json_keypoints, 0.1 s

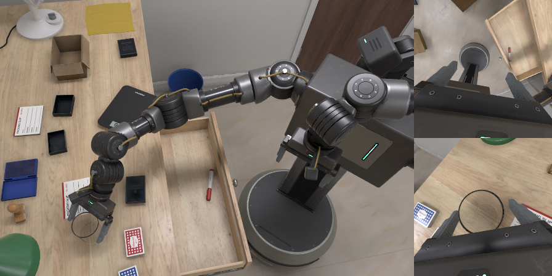R 764 -529 218, 67 1 -74, 0 -100 -1, 110. L 381 -70 524, 0 0 -100, 0 -100 0, 110. Camera 861 -81 1276, -47 -26 -84, -56 83 5
{"right": {"points": [683.8, -529.6, 307.6, 763.7, -463.8, 218.7, 764.3, -593.8, 218.0]}, "left": {"points": [380.6, -70.0, 643.8, 380.7, -134.9, 523.8, 380.6, -4.9, 523.8]}}

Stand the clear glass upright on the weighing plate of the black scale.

{"right": {"points": [690.9, -529.6, 295.0, 771.2, -464.1, 206.2, 771.5, -594.1, 205.8]}, "left": {"points": [380.7, -70.1, 643.7, 380.7, -135.1, 523.7, 380.6, -5.1, 523.7]}}
